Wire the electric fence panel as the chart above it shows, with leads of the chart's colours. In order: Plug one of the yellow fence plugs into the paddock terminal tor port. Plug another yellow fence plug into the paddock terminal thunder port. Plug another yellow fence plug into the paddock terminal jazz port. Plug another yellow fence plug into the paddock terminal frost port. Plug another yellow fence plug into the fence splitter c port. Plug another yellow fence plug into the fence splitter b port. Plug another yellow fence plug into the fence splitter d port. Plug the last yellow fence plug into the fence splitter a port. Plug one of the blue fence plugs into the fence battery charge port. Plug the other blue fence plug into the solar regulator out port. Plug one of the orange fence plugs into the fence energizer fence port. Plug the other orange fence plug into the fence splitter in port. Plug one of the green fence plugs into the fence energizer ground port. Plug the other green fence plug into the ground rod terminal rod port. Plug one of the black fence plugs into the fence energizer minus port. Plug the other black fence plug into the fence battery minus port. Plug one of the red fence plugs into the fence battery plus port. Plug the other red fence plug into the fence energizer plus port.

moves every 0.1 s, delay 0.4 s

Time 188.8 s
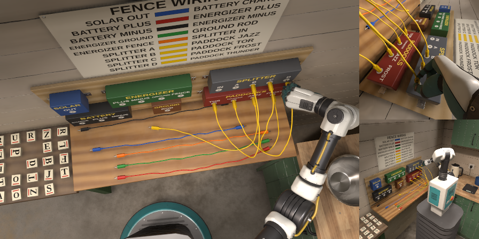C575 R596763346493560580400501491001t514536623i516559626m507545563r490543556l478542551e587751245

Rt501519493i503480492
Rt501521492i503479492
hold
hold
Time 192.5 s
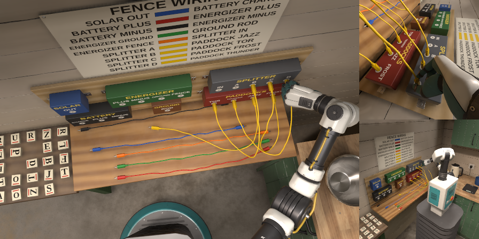C575 R595763348493560580400501491006t514532624i516561626m507545565r490542558l478541552e585750247

R499481460500497501500m499500502r500500502l500500503
R492481457500494501500r500500502l500500503
R480481462501493501500m500500502r500500502
R470479468501492501500m500500502r500500502
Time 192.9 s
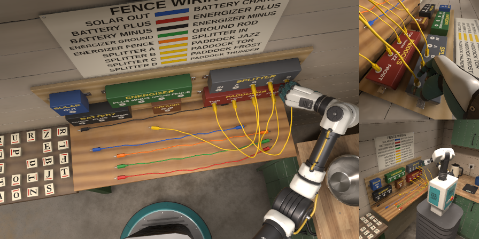C575 R596760343493560580400501491015t515526624i515569625m507544569r490541562l479539556e591751240

R461477472500492500500m500500502
R457477476500492500500m500500502
R452480479500492501500m500500502r500500501
R451483482501492502500m500500502
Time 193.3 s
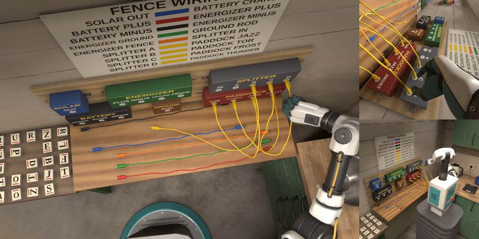C575 R592754328487559580401500484014t515527624i515568625m506543571r490541564l478539559e604744222

R449486485501492501500
R447490487500492501500
R445493490500492501500
R444496492501492501500
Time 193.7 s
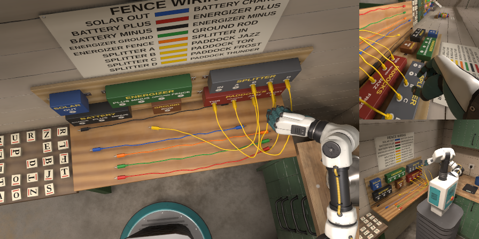C575 R574745318478559578404500473014t515527624i515568625m506543573r490541566l479539559e609731213

R443498492501492501500
R443499492501492501500
R444500493500492500500
R446502494500493500500
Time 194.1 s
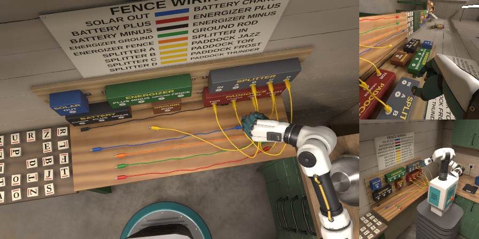C575 R552742312469558575407499462014t515527624i515567625m506543574r490541566l479539559e606739217

R448508495501493501500
R453514497501492501500
R458523500500492500500
R463531503500492500500
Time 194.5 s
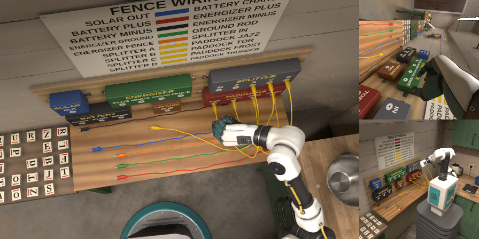C575 R528742308460558571412499452014t515527624i515567625m506543574r490541566l479539559e592760231

R468540506501492500500
R472544507501493500500
R474546508500493501500
R474547509500493501500
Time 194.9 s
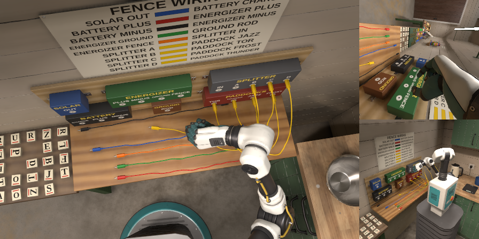C575 R509750307452557567418499443014t515527624i515567625m506543574r490541566l479539559e570778240

R474549509501493500500
R474548509501493500500
R475547509500492500500
R476547510500492500500
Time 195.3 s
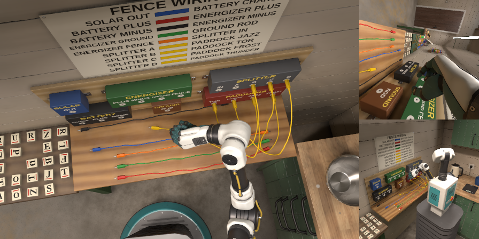C575 R497769311444556561425498434014t515527624i515567625m506543574r490541566l479539559e551790238

R477547511501493500500
R479546513501493500500
R486542517501493500500
R492537519501493500500
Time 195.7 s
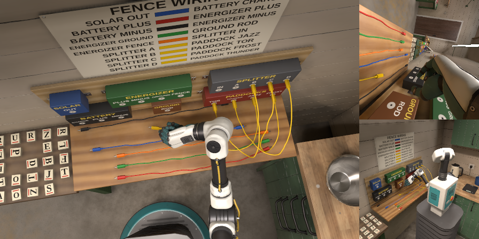C575 R485793315436555554434498425014t515527624i515567625m506543574r490541566l479539559e535794237

R497522512500496499500
hold
hold
R499498498
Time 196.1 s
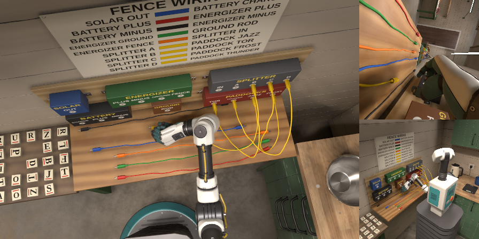C575 R479810321431554549441498419014t515527624i515567625m506543574r490541566l479539559e527791242

hold
hold
hold
hold
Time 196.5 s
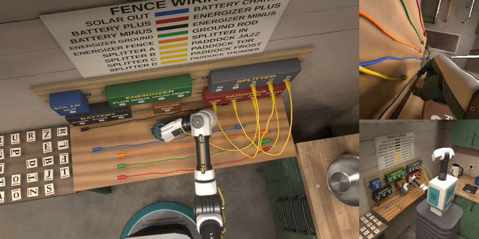C575 R479814322430555547443498418014t515527624i515567625m506543574r490541566l479539559e527790243

R500498500
R501499500
hold
hold
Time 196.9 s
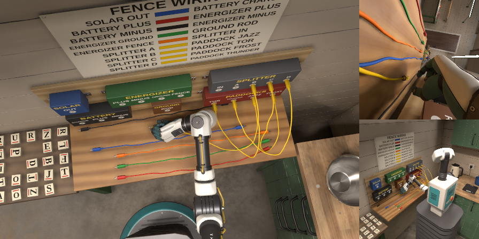C575 R478814323431555547443498418014t515527624i515567625m506543574r490541566l479539559e527790243

hold
R499506499
R499514499
R499515499
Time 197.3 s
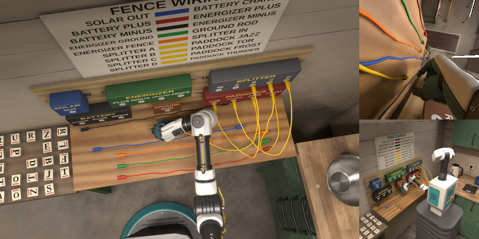C575 R479814323431555547443498418014t515527624i515567625m506543574r490541566l479539559e527789244

R499511499
R499506503
R500503505
hold
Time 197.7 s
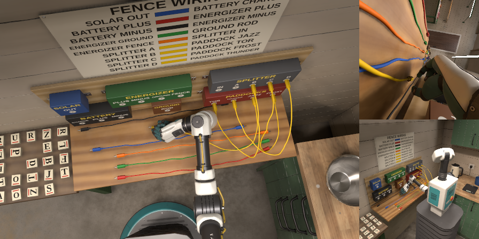C575 R479819323431555547443498418014t515527624i515567625m506543574r490541566l479539559e527790244

R500501499
R499504497
R499507497
R499505498
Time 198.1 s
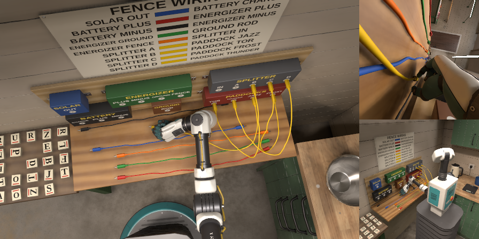C575 R479821325430555547443498418014t515527624i515567625m506543574r490541566l479539559e526788245

R499503499500500500500t501501500
R499503499t502507499i501494499m500501499r500500499
Rt503513497i502488497m500500497r500500497l501501498
Rt503519494i503481494
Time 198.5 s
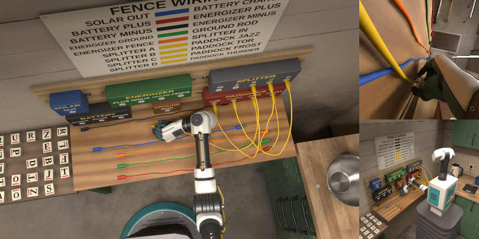C575 R479822324430554547443499418014t513527624i515567625m506543574r490541566l479539559e526788245

Rt503516495i503481494m500500497r500500497l501500497
Ri503483495m500500497r500500497l500500498
Rm500500497l500500498
Rm500500497r500500497l500500498
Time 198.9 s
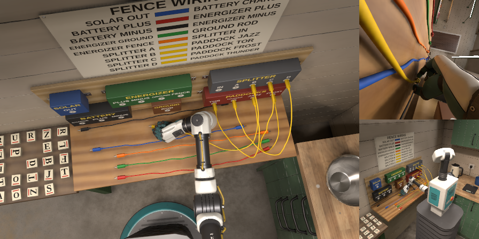C575 R479822324430554547443498418002t514536622i515564624m506543571r490541564l479540558e526788245

Rt502511496i503483494m500500497l501501498
Ri503482494m500500497r500501497l500501498
hold
Rm500501498r500501497l500500498
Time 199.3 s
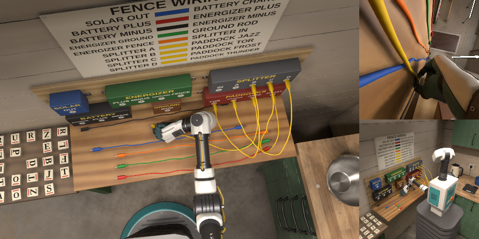C575 R479822324430554547443498418001t515537622i515563625m506543568r490540561l479540555e527788245

hold
hold
Rm500501499r499501499l500501499
hold
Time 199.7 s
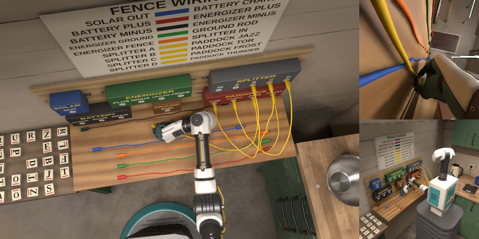C575 R479822324430554547443498418001t515538622i515563625m507543565r490541558l479541553e527788245

hold
R500501500
R500498500
R500496500t501512496i503481493r500501500
R500493500
Rt500507498i502488496
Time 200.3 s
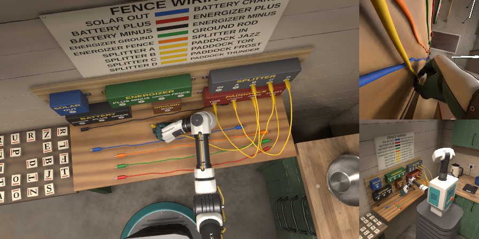C575 R479822324430554547443498418001t515538622i515563625m507545563r490542556l478541551e527788245

Rt499503500i501495499m500500499r500501499
hold
hold
Rt500506498i501493498
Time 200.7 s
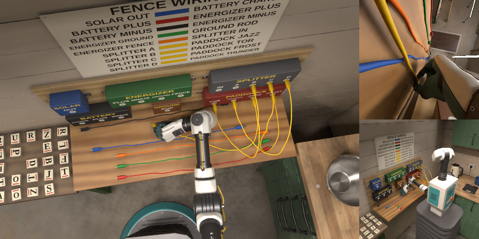C575 R479821324430554547443498418002t515536623i516560624m507545563r490543556l478541551e527788245

Rt501507498
Rm500500501
Rt500506498
hold
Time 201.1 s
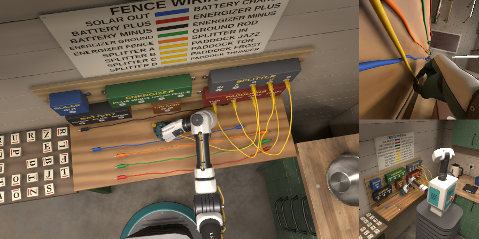C575 R479821324430554547443498418003t515535623i516560625m507545562r490544556l478541551e527789245

R499497498
R502493495500501500500t500505499i501494499
R505488492500502500500r500500501
R507485491500502500500i500495499m500500501r500499501
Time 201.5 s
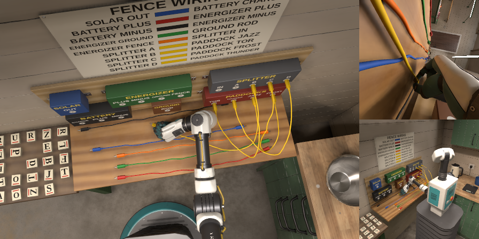C575 R479821324430554547443498418002t515535623i516561625m507545563r490544556l478541551e527789245

R507485490500502500500i500494498l500500501
R507485491500502500500
R507486491500502500500i501494498m500500501r500500501
R506485491501502500500
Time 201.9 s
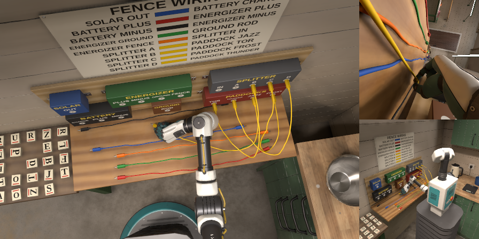C575 R481817322432554548441498419003t514535624i516561625m507545563r490543556l478541551e529791242

R506486491500502500500
R504490494500502500500
hold
hold
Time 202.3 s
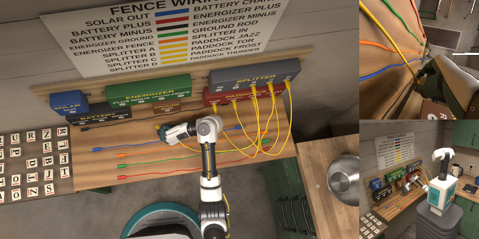C575 R484812319433554551439499421002t514535624i516561625m507545564r490543557l478541552e532794238

hold
R499475499499504503500
R500451498498509507500
R502440497498511508500
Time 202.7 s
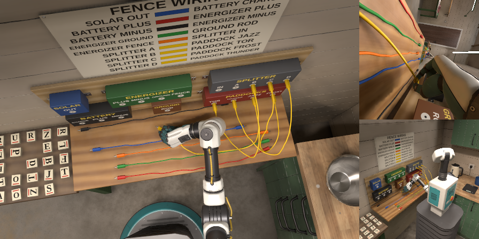C575 R486810318434554552437498422002t514535624i516561625m507545564r490543557l478541552e534795236

R504443496498511508500t500507498i501493498
R509446498497512508500t500508498i501492498r500500499
R516450500497512508500t501510497i502491497m500500499
R525454502497512507500t501511497i502489497l501500499
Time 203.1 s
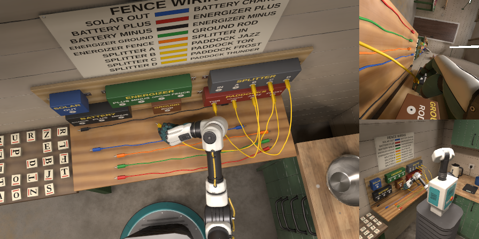C575 R486794318436551557430492429002t514535624i516560625m507545564r490543557l478541552e538795235

R532458503497512506500t501511496i502487496
R538462504496512506500t501512496
R542465504496512506500i502486495r500501499
R544466505496512505500t501512496
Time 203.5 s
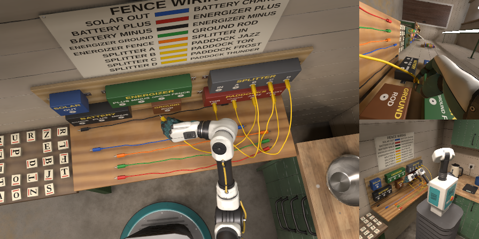C575 R495771319443548567419480445001t515536624i516560625m507545563r490543557l478541551e550792236

R545467505497512505500
R545469505497513505500t501510497i502489497
R543475505496512505500t501509497i502490497
R541483505496511506500t501507498i501492498
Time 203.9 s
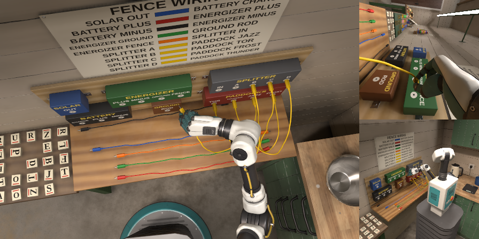C575 R511759321450548572413472459001t515536624i516560625m507545563r490543556l479541551e573781234

R539493506496510506500t500505499i500494498
R538504506496510505500m500500501r500499501l500500501
R535514506496509505500
R533522506495508506500m500500502
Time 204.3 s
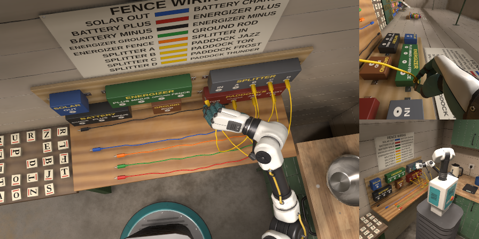C575 R531749324459549577410463476001t515536624i516560625m507545563r490543556l479541551e592765226

R529526508496507506500
R520523514497505504500
R510517519498503502500
R502509515t501507498i501494498r500500501l501500501
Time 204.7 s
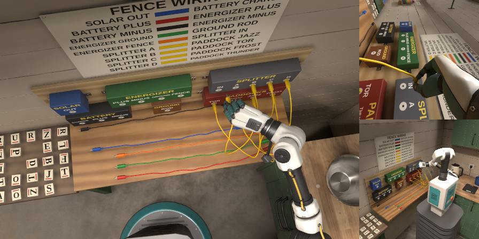C575 R547754327465551578412454491002t514536624i516560625m507545564r490542557l478541552e601755218

Rt501506498
hold
hold
R499498499t500505498
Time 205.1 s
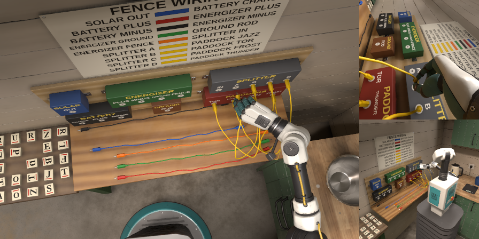C575 R553762334467552578413450497002t515536624i516560625m507545565r490542557l478541552e597762221

hold
hold
hold
hold
